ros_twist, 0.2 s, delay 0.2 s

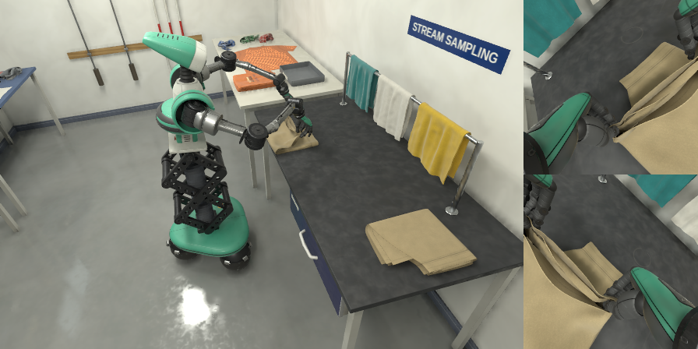R 584 -91 881, -30 5 -95, 94 20 -28, 0, tips 16 40 125, 22 53 126, 4 49 126, -12 47 122, -28 83 110. L 592 132 882, -29 -4 -95, -94 20 28, 0, tips 16 -37 125, 21 -51 126, 3 -46 125, -12 -47 122, -27 -49 110. Base. Camera 72 -1557 1830, 15 77 -62, 97 -24 -7

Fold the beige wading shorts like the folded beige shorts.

right_twist: {linear: {x: 0.039, y: -0.001, z: -0.055}, angular: {x: 0.00, y: 0.28, z: -0.03}}
right_gripper: {position: 0.000}
right_thumb: {thumb_x: 0.000, thumb_y: 0.000, thumb_z: 0.000}
right_index: {index_x: 0.000, index_y: 0.000, index_z: 0.000}
right_middle: {middle_x: 0.000, middle_y: 0.000, middle_z: 0.000}
right_ring: {ring_x: 0.000, ring_y: 0.000, ring_z: 0.000}
right_little: {little_x: 0.000, little_y: 0.000, little_z: 0.000}
left_twist: {linear: {x: 0.041, y: -0.005, z: -0.058}, angular: {x: -0.01, y: 0.29, z: 0.05}}
left_gripper: {position: 0.000}
left_thumb: {thumb_x: 0.000, thumb_y: 0.000, thumb_z: 0.000}
left_index: {index_x: 0.000, index_y: 0.000, index_z: 0.000}
left_middle: {middle_x: 0.000, middle_y: 0.000, middle_z: 0.000}
left_ring: {ring_x: 0.000, ring_y: 0.000, ring_z: 0.000}
left_little: {little_x: 0.000, little_y: 0.000, little_z: 0.000}
cmd_vel: {linear: {x: 0.000, y: 0.000}, angular: {z: 0.00}}
